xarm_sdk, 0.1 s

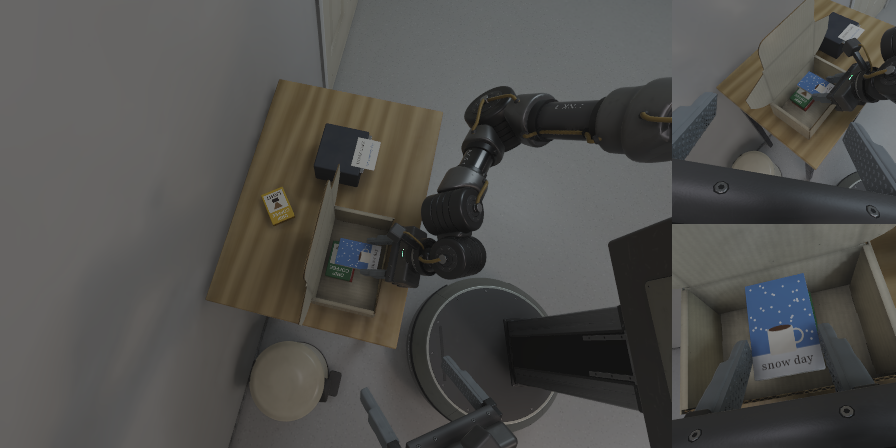R 470 -209 112, 68 -17 -72, -24 -97 0, 57. L 445 15 403, 41 -68 -61, -91 -29 -29, 110. Base. Camera 525 -33 953, 2 -29 -96, -100 1 -2
right.set_servo_cartesian([470.3, -209.4, 112.1, -179.8, -44.1, -14.1])
right.set_gripper_position(443)
left.set_servo_cartesian([444.9, 15.1, 402.5, -154.5, -47.7, -91.9])
left.set_gripper_position(850)
base.move(0.0, 0.0, 0.0)

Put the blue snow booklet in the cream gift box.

right.set_servo_cartesian([471.5, -203.4, 107.4, -180.0, -43.9, -14.1])
right.set_gripper_position(433)
left.set_servo_cartesian([444.4, 13.7, 403.0, -154.5, -47.7, -91.9])
